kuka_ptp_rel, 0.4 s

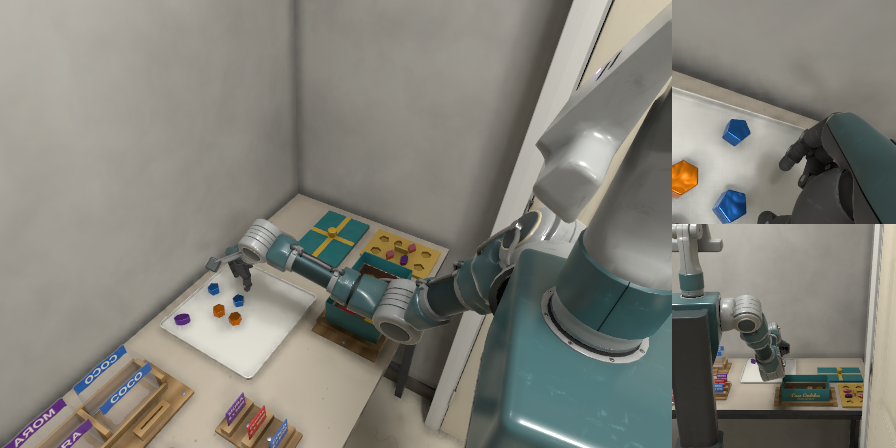R joints 28 14 -3 74 -4 -69 29, 650 -300 856, -1 0 -100, 87 -49 0, 26, tips 15 18 125, 15 75 126, 7 43 74, -10 40 66, -21 39 59. Torso joints 787. Base. Camera 170 287 1628, 29 -72 -63, -92 -40 4

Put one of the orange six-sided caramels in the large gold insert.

PTP_REL {A1 2.55, A2 -0.73, A3 -10.65, A4 -2.36, A5 -0.37, A6 -0.60, A7 8.82}
GRIP(25.3)
